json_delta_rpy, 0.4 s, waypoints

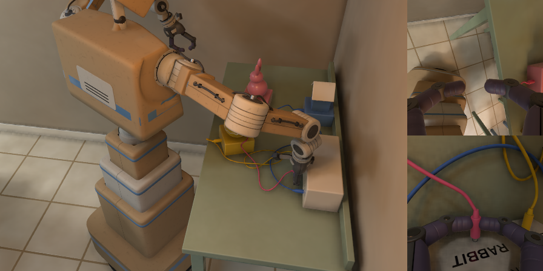R 194 -614 20, 29 18 -94, 80 49 34, 5, tips 0 -10 128, 0 11 128. L 385 57 150, 32 -31 -89, 30 -86 41, 22, tips 0 19 131, 0 -19 130. Base. Camera -682 -994 1056, 54 49 -68, 66 -75 -2

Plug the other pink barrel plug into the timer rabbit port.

{"right": {"position": {"x": 5.6, "y": -8.3, "z": 0.6}, "rotation": {"roll": -0.1, "pitch": -0.1, "yaw": 0.0}, "grip": 0.00, "thumb": {"thumb_x": 0.0, "thumb_y": 17.4, "thumb_z": -11.9}, "index": {"index_x": 0.0, "index_y": -27.6, "index_z": -20.7}}, "left": {"position": {"x": 0.1, "y": 0.1, "z": 0.0}, "rotation": {"roll": -0.1, "pitch": 0.0, "yaw": 0.0}, "index": {"index_x": 0.0, "index_y": -0.7, "index_z": 0.6}}, "base": {"forward": -0.1, "left": 0.0, "turn_left": 0.0}}
